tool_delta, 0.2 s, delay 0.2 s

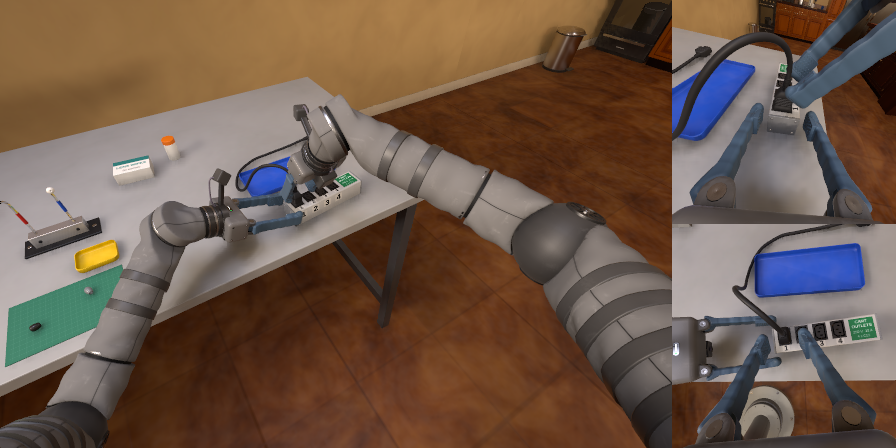R -81 481 568, -33 84 43, 79 0 61, 46. L -114 533 560, 75 34 57, 60 0 -80, 64. Camera 1428, 0 72 69, 100 0 0

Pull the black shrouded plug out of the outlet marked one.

R504500528499501500500 L492500525500500500500
